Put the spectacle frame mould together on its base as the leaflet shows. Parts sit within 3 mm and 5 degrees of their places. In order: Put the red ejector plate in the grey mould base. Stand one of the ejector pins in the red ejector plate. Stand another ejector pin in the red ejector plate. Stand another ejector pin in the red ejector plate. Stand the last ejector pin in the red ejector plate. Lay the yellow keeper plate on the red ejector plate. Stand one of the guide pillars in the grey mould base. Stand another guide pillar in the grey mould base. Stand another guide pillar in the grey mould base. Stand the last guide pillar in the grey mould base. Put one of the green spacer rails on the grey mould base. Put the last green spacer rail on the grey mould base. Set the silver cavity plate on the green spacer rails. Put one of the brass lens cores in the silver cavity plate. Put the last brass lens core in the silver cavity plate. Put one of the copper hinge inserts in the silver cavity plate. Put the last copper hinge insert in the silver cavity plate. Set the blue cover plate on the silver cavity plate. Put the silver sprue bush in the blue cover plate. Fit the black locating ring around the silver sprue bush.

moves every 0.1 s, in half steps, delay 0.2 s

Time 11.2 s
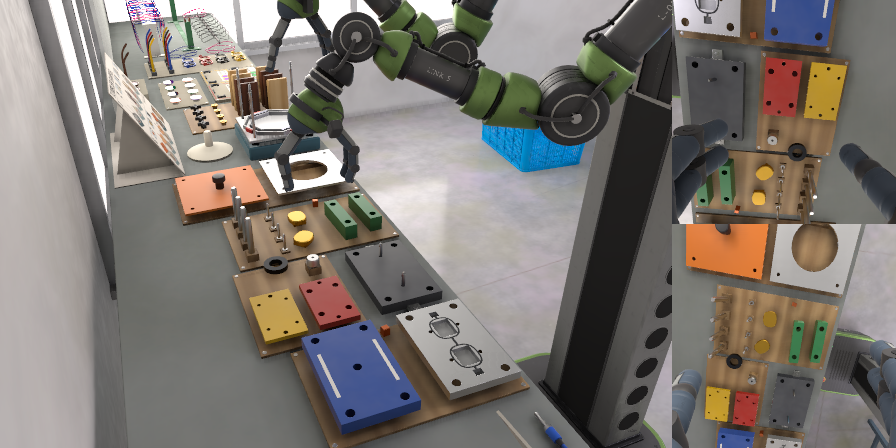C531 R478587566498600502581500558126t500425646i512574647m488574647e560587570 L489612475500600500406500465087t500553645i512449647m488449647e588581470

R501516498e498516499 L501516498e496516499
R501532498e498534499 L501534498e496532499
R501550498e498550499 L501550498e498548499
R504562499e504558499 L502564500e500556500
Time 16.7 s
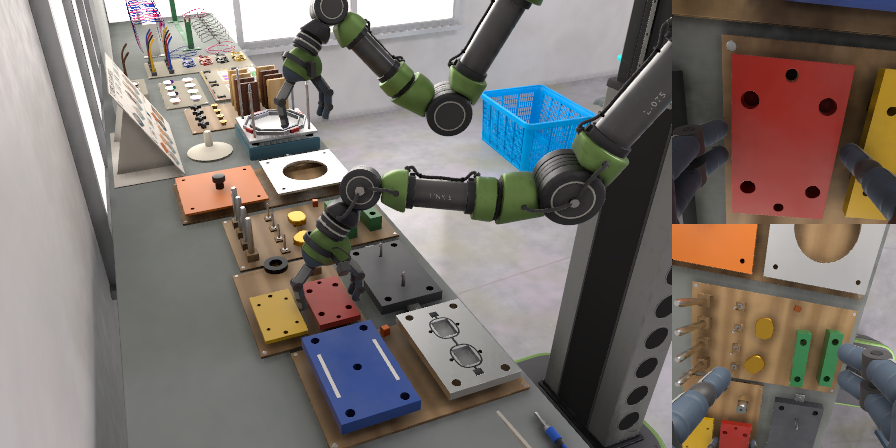C531 R478620566498600502581500558083t500449646i512549647m488549647e560619570 L491677475500600500406500466087t500553645i512449647m488449647e593617469

Rt500512500i500488500m500488500
Rt500512500i500488500m500488500
Rt500512500i500488500m500488500
Rt500513500i500487500m500487500 L500498498
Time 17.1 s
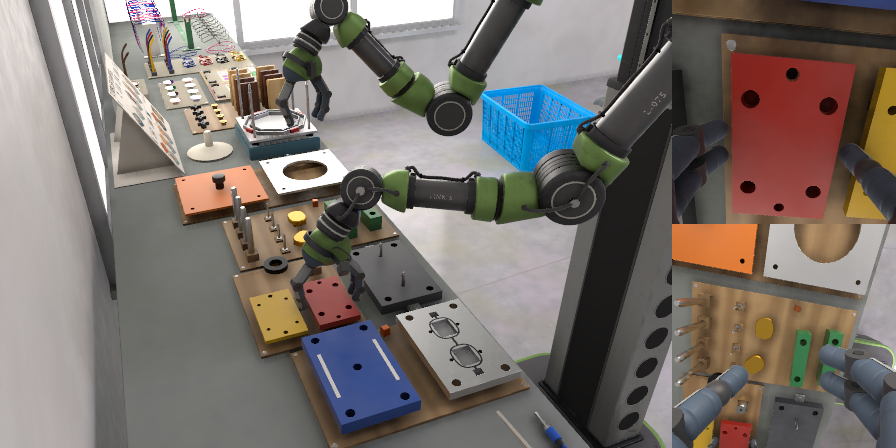C531 R478620566498600502581500558052t500465646i512534647m488534647e560619570 L491677475500600500406500466087t500553645i512449647m488449647e593617470

Rt500513500i500487500m500487500
Rt500504499i500497499m500497499
Rt500512496i500490497m500490497
Rt500503499i500498499m500498499
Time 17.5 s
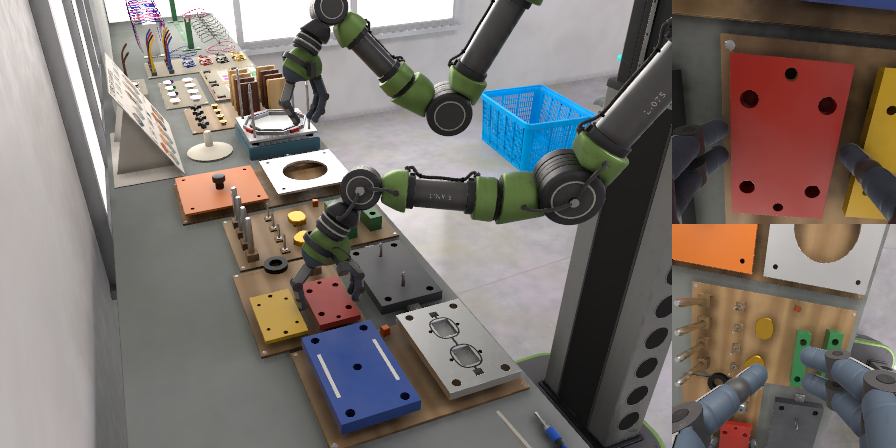C531 R478620566498600502581500558025t500478646i512521647m488521647e560619570 L491677475500600500406500466087t500553645i512449647m488449647e593617470

Rt500510497i500492498m500492498
Rt500515494i500488496m500488496
Rt500499501i500500501m500500501
Rt500493504 Lt500495500i500504500m500504500
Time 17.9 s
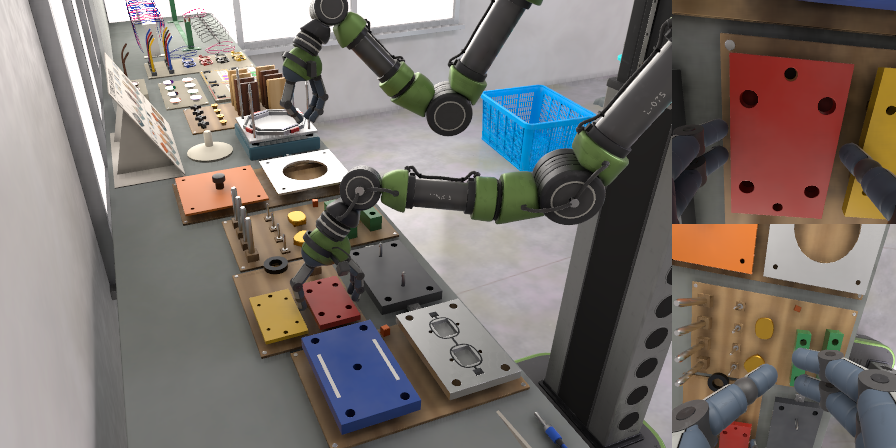C531 R478620566498600502581500558008t500488643i512513645m488513645e560619570 L490677475500600500406500466087t500553646i512449647m488449647e593617470

Ri500506503m500506503
Lt500495500i500504500m500504500
Lt500495500i500504500m500504500
Lt500495500i500504500m500504500
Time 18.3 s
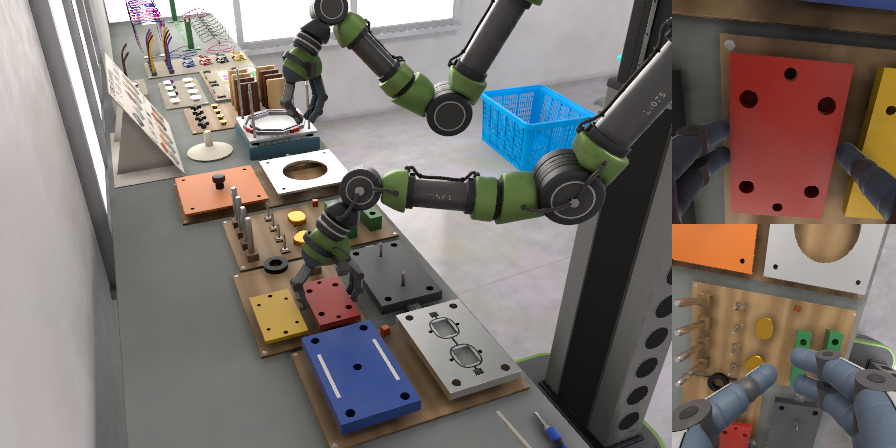C531 R478620566498600502581500558011t500485645i512514646m488514646e560619570 L490677475500600500406500466080t500549646i512452647m488452647e593617470

Lt500497500i500502500m500502500
Lt500486499i500510500m500510500
Lt500476497i500518499m500518499
L504494499t500472495i500522498m500522498
L508482502t500472494i500523497m500523497
L518470510i500524497m500524497
L539458528t500473495
L564454548
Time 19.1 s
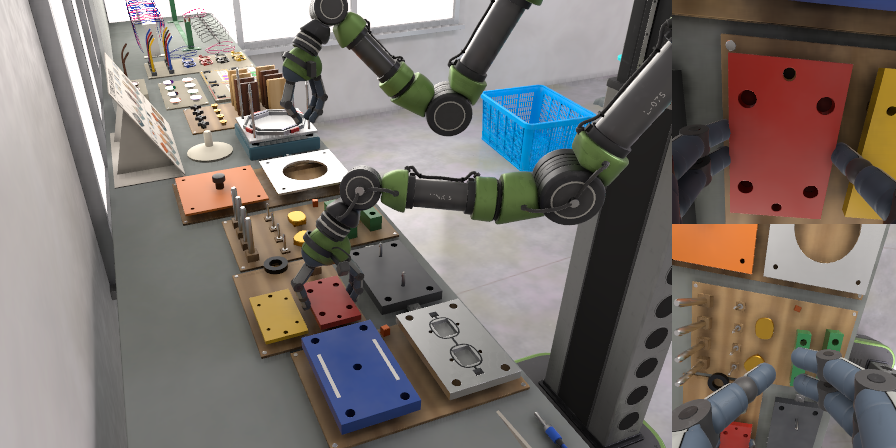C531 R478620566498600502581500558012t500485646i512514646m488514646e560619570 L491677475500600500406500466074t500544645i512453647m488453647e593617469

L588454567
L604458579
L613460587
L611464584
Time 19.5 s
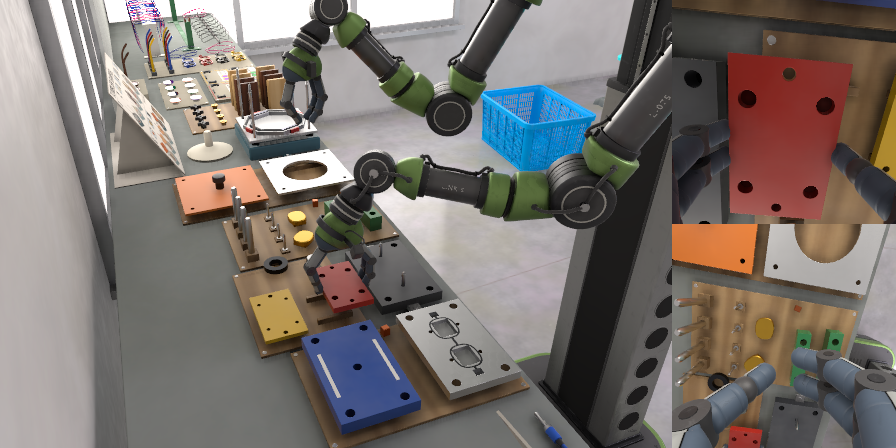C531 R478620566498600502581500558012t500485646i512514646m488514646e560619570 L498670481500600500406500466074t500544645i512453647m488453647e600620471

L601470576
L582482560
L557498542
L536510524
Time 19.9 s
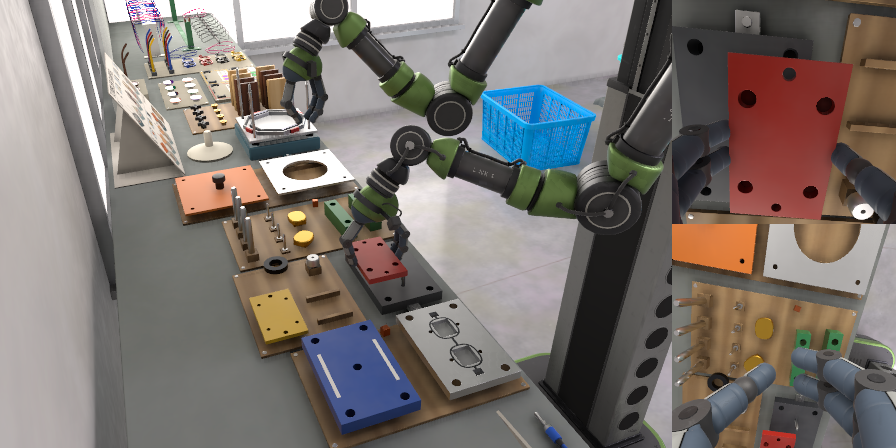C531 R478620566498600502581500558012t500485646i512514646m488514646e560619570 L515665494499600500406499466074t500544645i512453647m488453647e613624472

hold
L509506504
hold
hold
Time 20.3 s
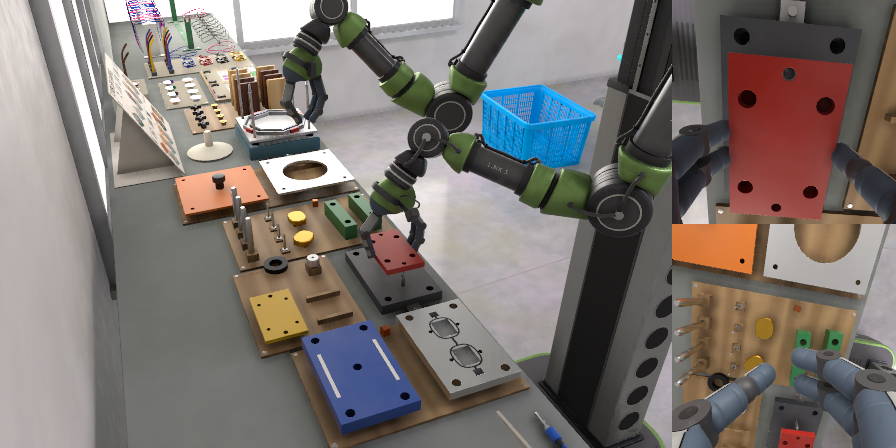C531 R478620566498600502581500558012t500485646i512514646m488514646e560619570 L522665499500600500406500466074t500544645i512453647m488453647e618625472

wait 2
L500500498
L498504498500500498500
L498508498
L498510498
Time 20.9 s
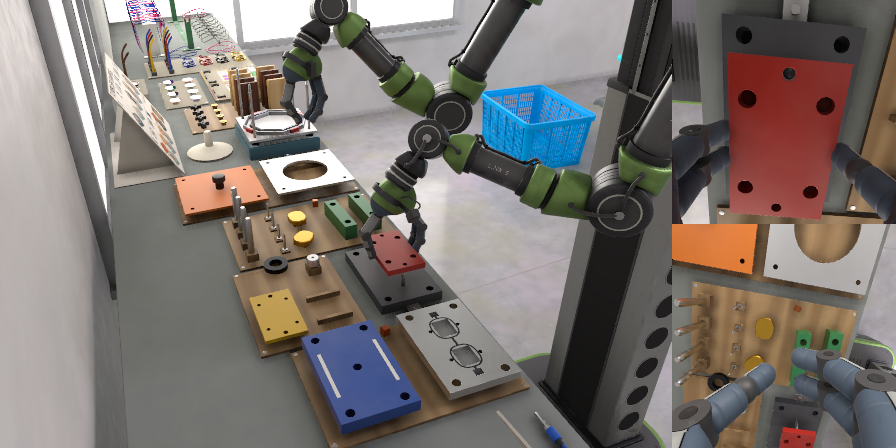C531 R478620566498600502581500558012t500485646i512514646m488514646e560619570 L523666500500600500406500466074t500544645i512453647m488453647e618625472

L500512498
L502512498
L502512500
L504512501
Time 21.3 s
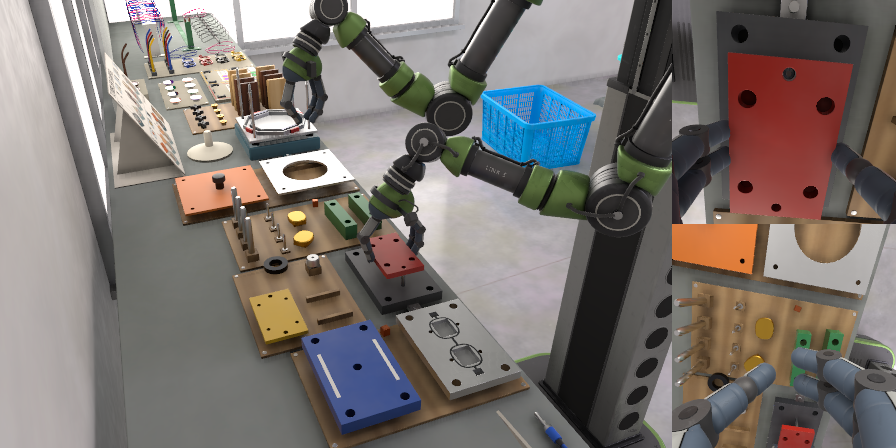C531 R478620566498600502581500558012t500485646i512514646m488514646e560619570 L522668500501600500406501466074t500544645i512453647m488453647e617625472

L504512501
L504512499
L502510498
L502510498
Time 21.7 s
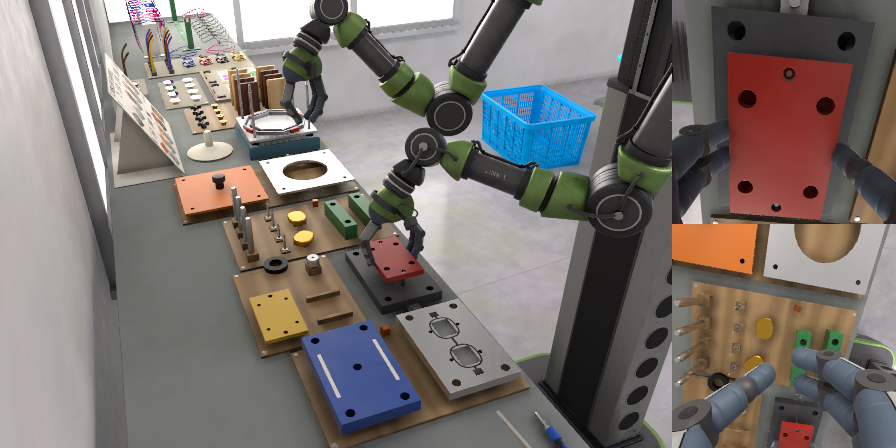C531 R478620566498600502581500558012t500485646i512514646m488514646e560619570 L522670500501600500406501466074t500544645i512453647m488453647e617625472

L502510498
L502510498
L502510498
L502510498
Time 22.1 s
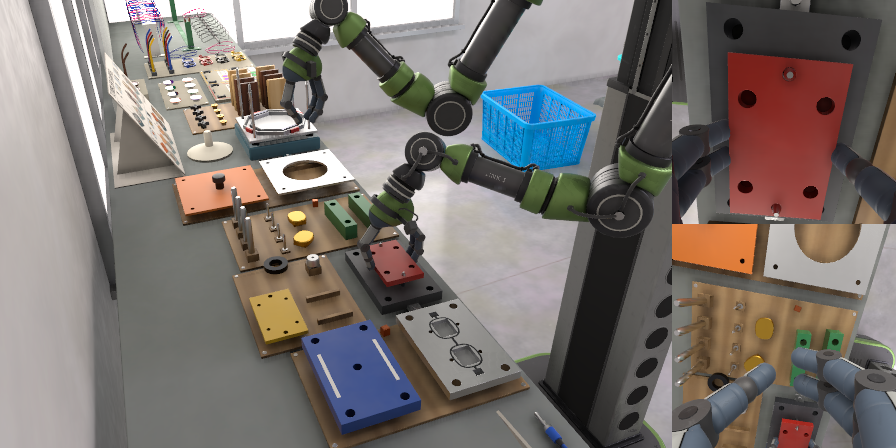C531 R478620566498600502581500558012t500485646i512514646m488514646e560619570 L522672500501600500406501466074t500544645i512453647m488453647e618625472

L502512498
L502512498
hold
hold
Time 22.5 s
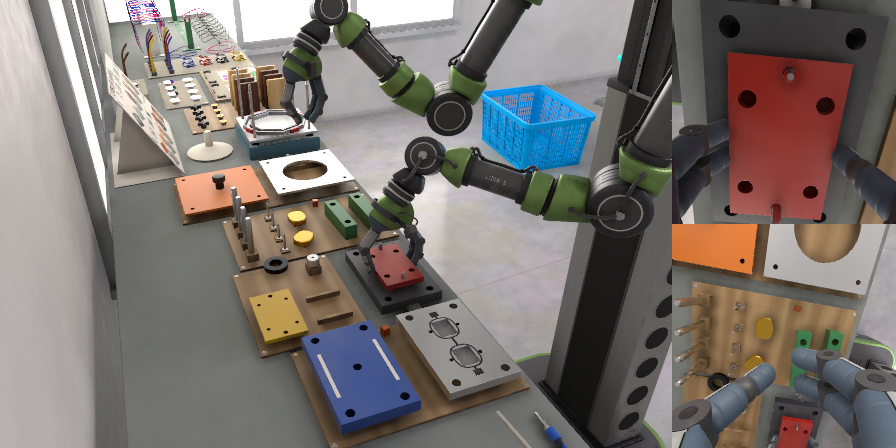C531 R478620566498600502581500558012t500485646i512514646m488514646e560619570 L522675500501600500406501466074t500544645i512453647m488453647e618625472

hold
L502502500t500483498i500515499m500515499
Lt500497500i500503500m500503500
Lt500501500i500499500m500499500
Lt500502500i500497500m500497500
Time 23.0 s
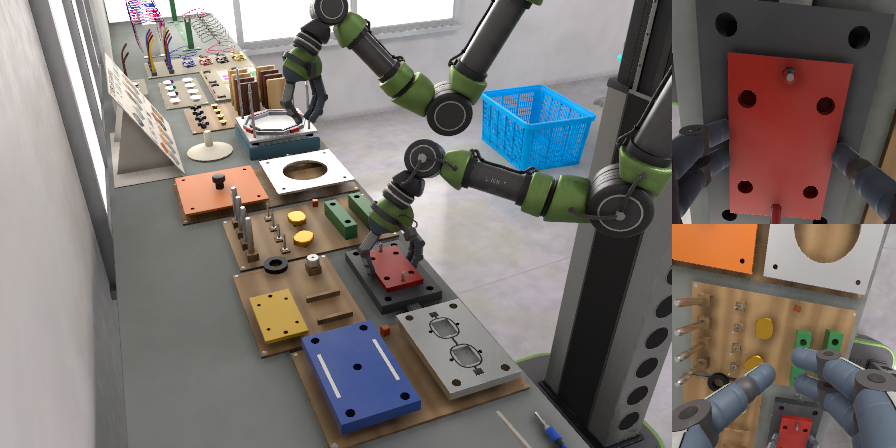C531 R478620566498600502581500558012t500485646i512514646m488514646e560619570 L522676500501600500406501466075t500545645i512453647m488453647e618625472

Lt500503500i500497500m500496500
L504500499t500507500i500495500m500495500
L504488499t500507500i500494500m500494500
R503498496 L505476497t500504501i500494500m500495500
R500508488500496500500 L507458487i500498500m500499500
R497522473502490500500 L510446471500496500500i500502500m500502500
